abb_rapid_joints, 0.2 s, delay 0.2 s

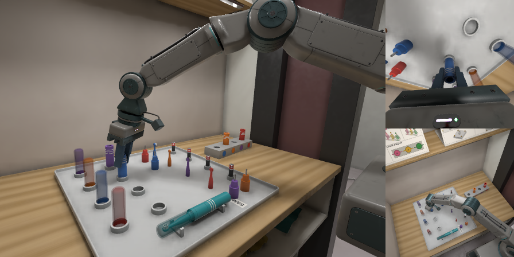R joints -29 61 11 60 -14 46 7, 658 409 62, 20 13 -97, -57 82 0, 25. Torso joints 584. Base. Camera 102 627 284, 73 -65 -21, -66 -75 3
MoveAbsJ [-29.0,61.4,11.3,59.8,-13.6,45.8,7.2], vmax, fine, tool0;
g_MoveTo 24.7;
Set_torso [583.8];
Set_base [0.0,0.0,0.0];

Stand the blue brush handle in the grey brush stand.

MoveAbsJ [-27.4,56.2,11.9,62.4,-13.0,48.4,5.9], vmax, fine, tool0;
g_MoveTo 0.3;
